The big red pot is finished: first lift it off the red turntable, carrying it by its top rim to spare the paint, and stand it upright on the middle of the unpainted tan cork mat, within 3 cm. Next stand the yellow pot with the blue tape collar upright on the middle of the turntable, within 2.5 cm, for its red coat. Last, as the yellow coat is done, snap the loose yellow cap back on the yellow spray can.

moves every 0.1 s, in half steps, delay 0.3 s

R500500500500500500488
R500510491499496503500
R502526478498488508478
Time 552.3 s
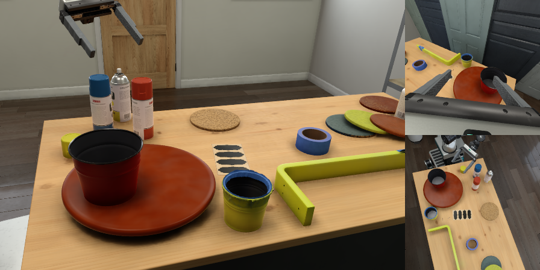C527 R450556481561555443428508431128e348498458

R504546459496478514500
R506564446494470517483
R506574437493466520500
R505578435492464523482
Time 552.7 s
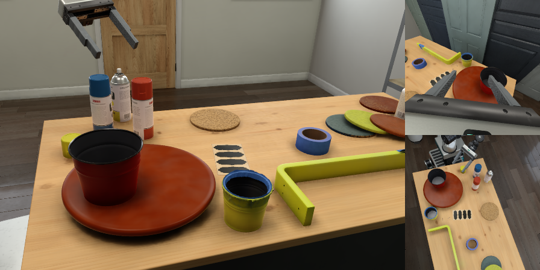C527 R450559479562556445430506428098e348498457

R504580434493464525500
R504580434493464525488
R504576438494466522500
R502568443495468519494
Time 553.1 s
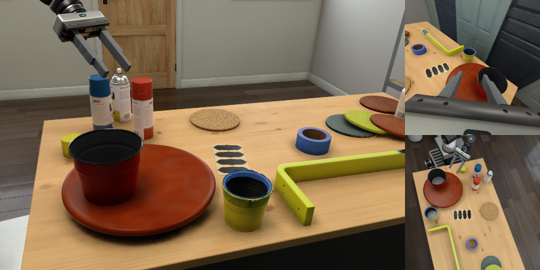C527 R451568471565560453443497418063e341499450

R501556453495474516500
R500544463498480513500
R501528477498486508500
hold
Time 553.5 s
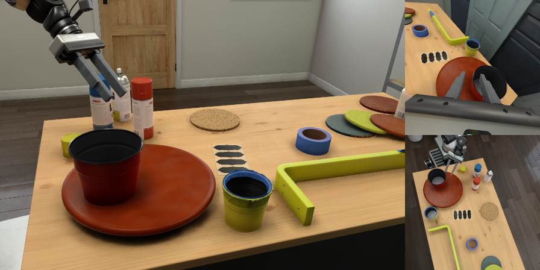C527 R451581460565567463460488409045e336500444

R502506495
hold
hold
R500500500
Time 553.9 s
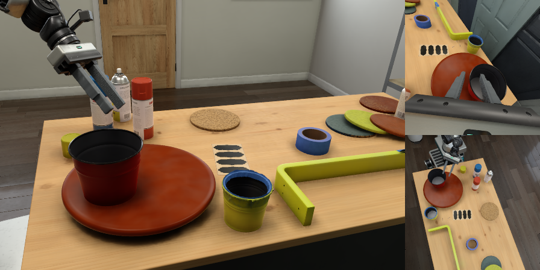C527 R452586456564570468470484406045e334500442

R503504498
R516526491
R530550483500500500495
R536570482
R532574484500500500494
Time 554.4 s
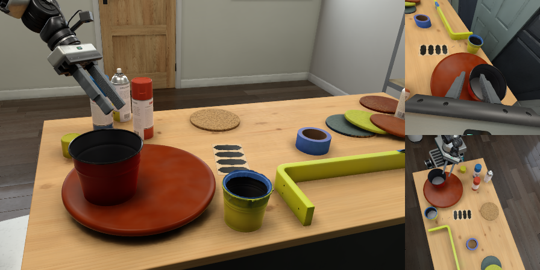C527 R452587455564570468470484406045e335500442

R521568488
R514558492
R507538496
R503520498
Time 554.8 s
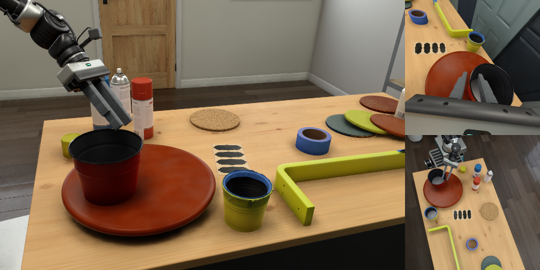C527 R457596453564570468470484406034e342499449

hold
R500502500500500500466
R500500500
hold
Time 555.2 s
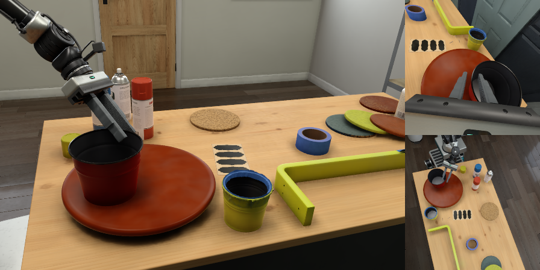C527 R458603452564570468470484406034e348498453

hold
hold
hold
hold
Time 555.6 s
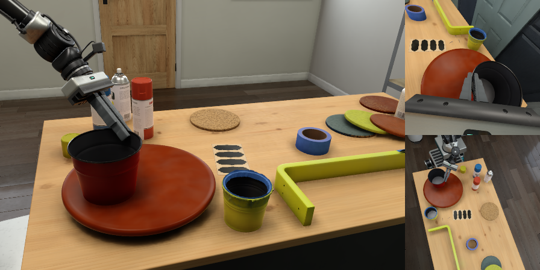C527 R458603452564570468470484406006e348498453

hold
R500466500
R504436507500498500500
R516420537500492500500
R531430575500486500500
R548454609500482500500
R556476627498480501500
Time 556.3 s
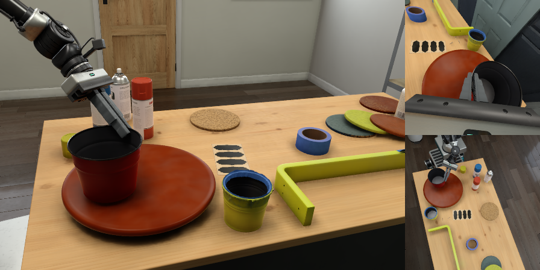C527 R459600452564570468470485406006e346498451

R559490637498480501500
R561496640499480498500
R560496643499480498500
R560496643499480498500
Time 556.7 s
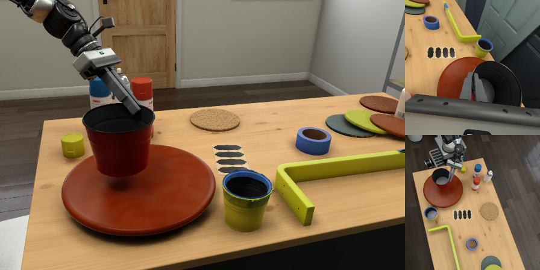C527 R465591466566570474478485404006e347498453

R560496643500478500500
R559498641500480500500
R559496641500480500500
R561496640499480498500
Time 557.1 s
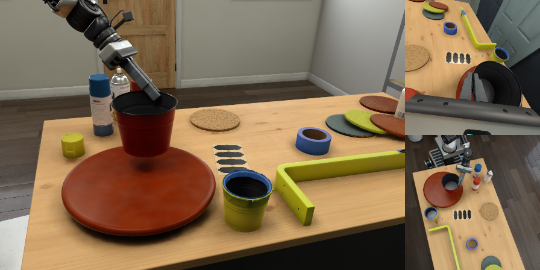C527 R474590488569570480488484402006e358499463

R559496641499480498500
R559496641499480498500
R559498641500480500500
R561496640500480500500
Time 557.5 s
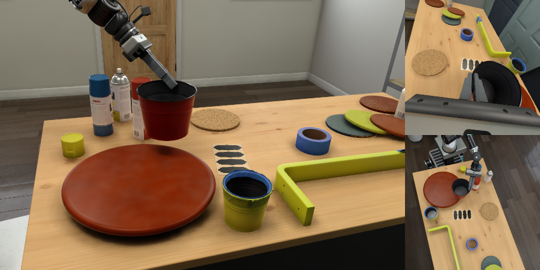C527 R484590511570570488499484401006e369502474

R561496640502480499500
R559496641501480497500
R558496639501480497500
R558498639499480498500
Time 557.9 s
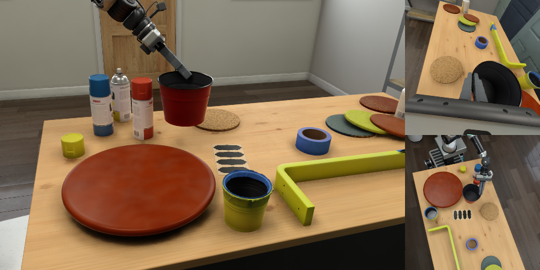C527 R494589533571571495509484402006e379508485

R558502639499480498500
R558510635499478498500
R550534617502478499500
R539556593502478499500
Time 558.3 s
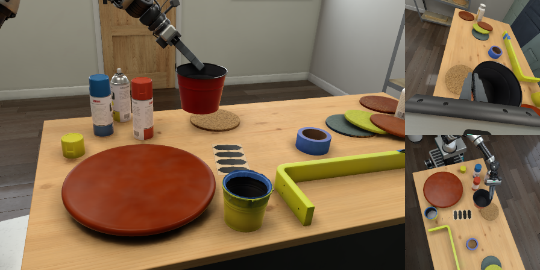C527 R503589556571570503520485403006e390518495

R525566557502482499500
R513560532501488497500
R505538513
hold
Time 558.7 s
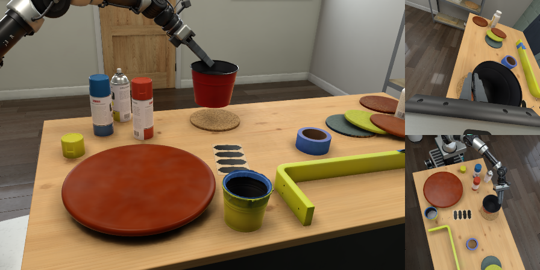C527 R511594576570571512531485406006e401532505

hold
hold
hold
R499522498497498499500
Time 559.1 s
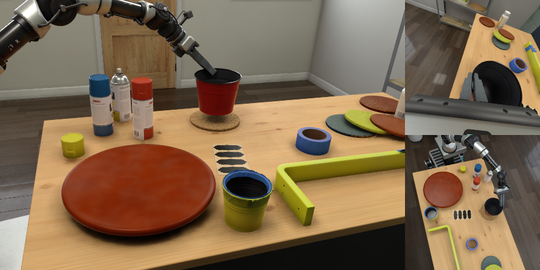C527 R513602580570570516536485408006e403536507

R499544498
R497556499
R498552501e496514518
R498534501
R500522500500500500530
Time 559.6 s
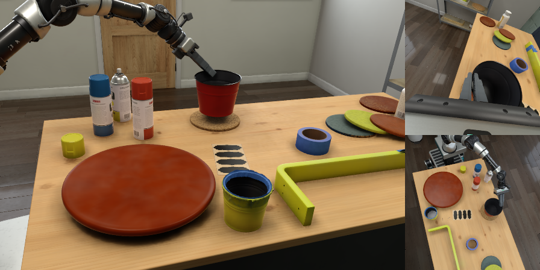C527 R513603580570570516536485408006e403537507

R500510500
hold
hold
hold
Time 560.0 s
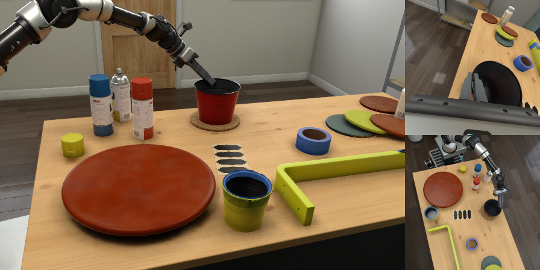C527 R513611580570570516537484408016e403538509

hold
R496468498
R493434495500502500500
R490394487502506499500
R489382472502510499508
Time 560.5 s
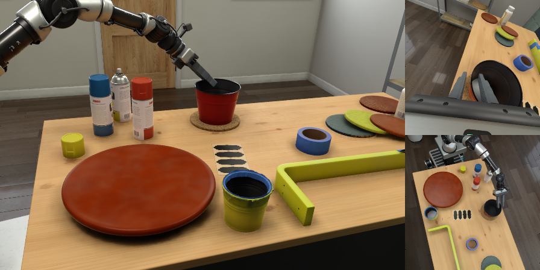C527 R513612580570570516537484408036e403538509

R491406439503512498500
R494440400504514495506
R498478370504514495500
R500502358504514495506
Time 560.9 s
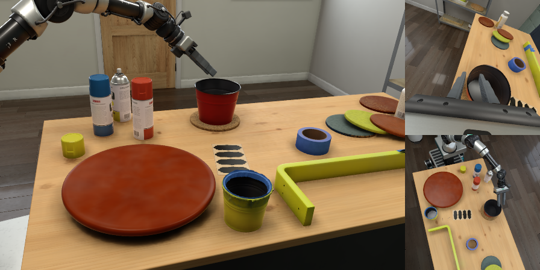C527 R512599578571569515534485407044e401534506

R500516350503514498500
R499520349503514498507
R500522350503514498500
R499522351503514498506
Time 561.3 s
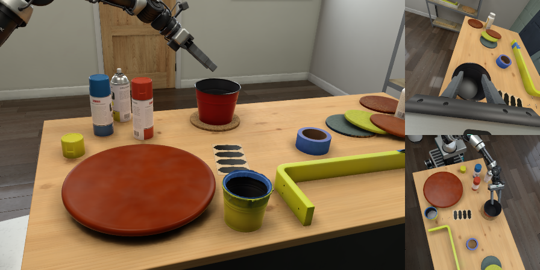C527 R511592561573567511527486405056e394522497

R500522350503514498500
R499522351503514498506
R499520351503514498500
R500522353504514495507
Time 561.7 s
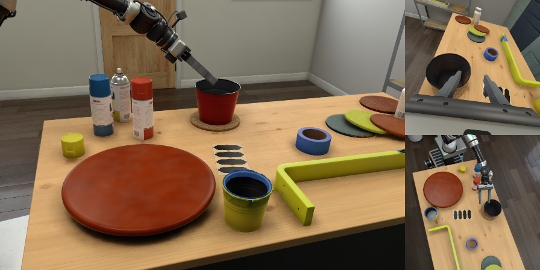C527 R511595537575566507520488403069e389514489

R499522351504514495500
R500522353502514496506e482492501
R499522351503514498500e486498512
R500520350503514498506e494506526
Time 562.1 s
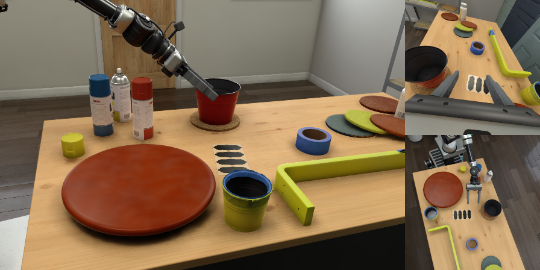C527 R511598513577564503512490401082e385510483

R499520351505514497500e501512534
R499520351504514495507
R499520351504514495500
R500518350502514496506
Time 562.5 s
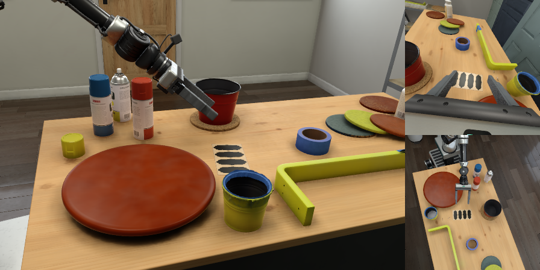C527 R511602489578563499505492400094e382509485

R500518350502514496500
R500518350502514496507
R499522351502514496500
R500526355504514495503
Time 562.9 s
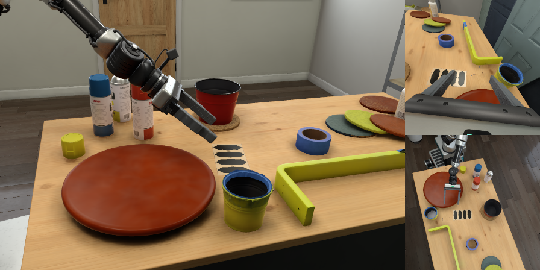C527 R511605466579561495497495400107e385512490

R499542372505514497500
R499558397505512497500
R499562434503510498500
R499558462501508497500
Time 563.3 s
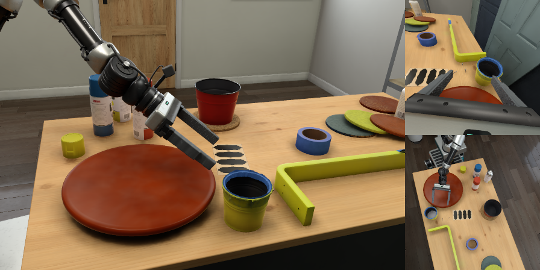C527 R511609442579560490490497401117e393516487

R500538484
hold
hold
R500502500
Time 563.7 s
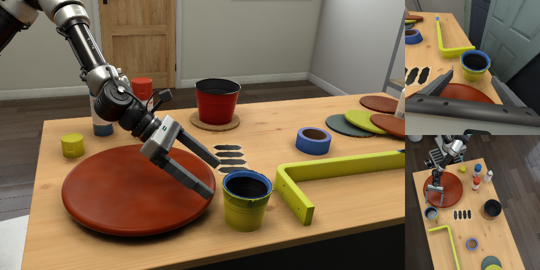C527 R511618429580559487484500401117e404523487

hold
hold
R521518497
R544538493
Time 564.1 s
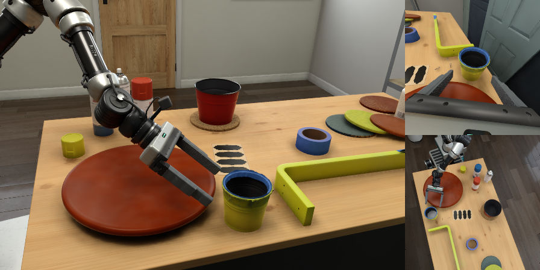C527 R511620428580559486483499401117e406526489

R569556488
R580562487
R577558486
R569552488502500499497
R557544491
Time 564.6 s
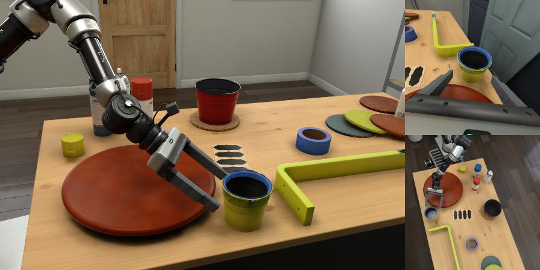C527 R517625427580559486483499401117e411531489

R546534492
R529522495500500500500
hold
hold
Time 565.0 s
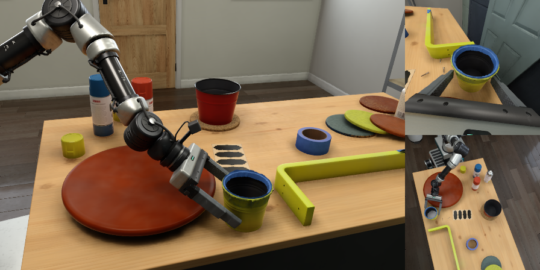C527 R528633425580559486483500402114e420541486

R502502499500500500460
R500500500500500500460
R500500500500500500460
R500500500500500500490
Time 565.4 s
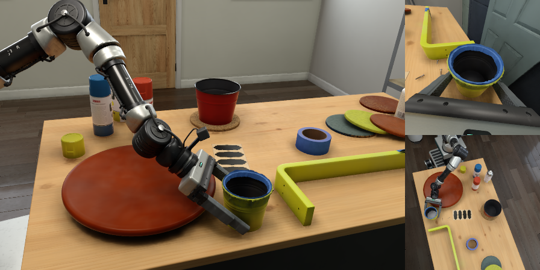C527 R532636424580559486483500402114e423544484

R500500500500500500490
R500500500500500500490
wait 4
R500470500500502500500
R498438501500504500500
R492402502500510500500
R478384506500516500500
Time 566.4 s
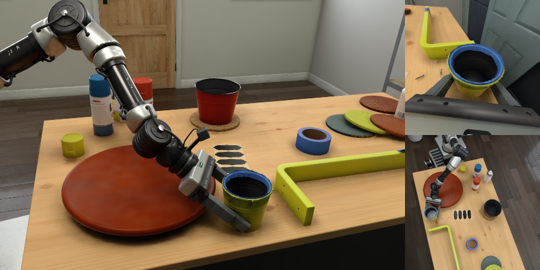C527 R532636424580559486483500402098e423545484

R449394515500522500500
R418414526500524500500
R391448534500524500500
R376472541500524500500
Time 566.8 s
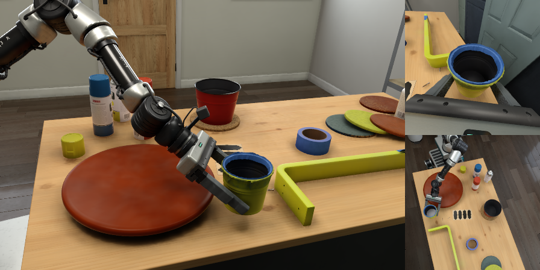C527 R530622425579559481477500403098e417535483

R371486543500524500500
R367492545500522500500
R367494545500522500500
R366494544498522501500
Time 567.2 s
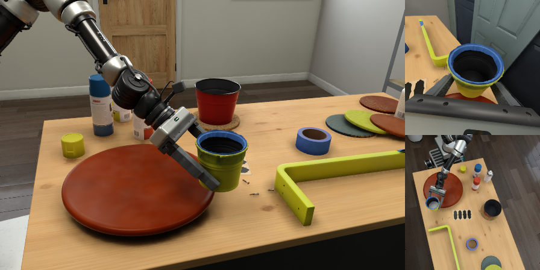C527 R514613430576559471465500406098e401523491

R367492545498524501500
R369492544498522501500
R379494541500522500500
R392496536500518500500
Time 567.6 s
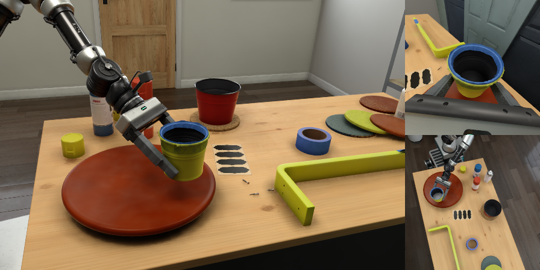C527 R495612437572559464455500411098e385521506

R418508526500516500500
R445518517500514500500
R470518508
hold
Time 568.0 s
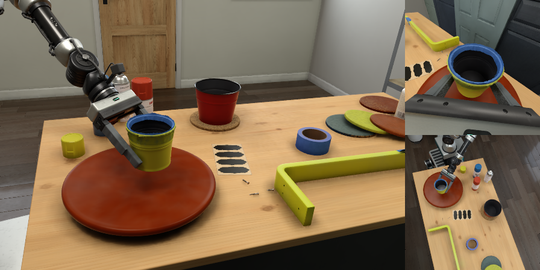C527 R474611444567559455444500417098e365521515

hold
hold
hold
R500520500
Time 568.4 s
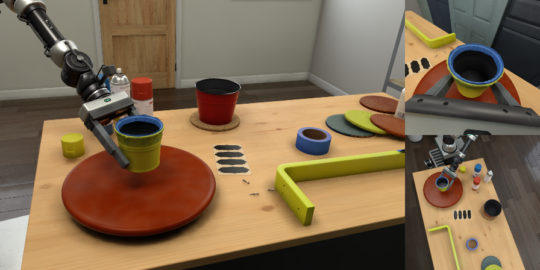C527 R468613446565559452440500420098e360524519

R500540500
R500554500
R500552500
R500546500
R500538500
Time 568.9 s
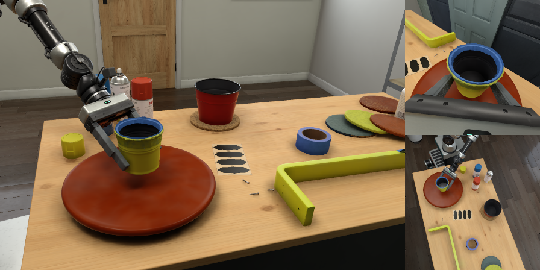C527 R468616446565559452440500420098e361526521

R500528500
R498518501500500500528
hold
hold
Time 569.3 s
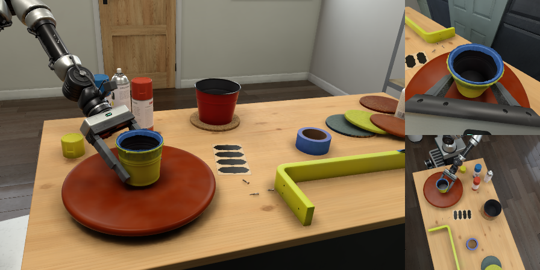C527 R468624446565559451440500420098e365533526

R500502500
hold
hold
hold
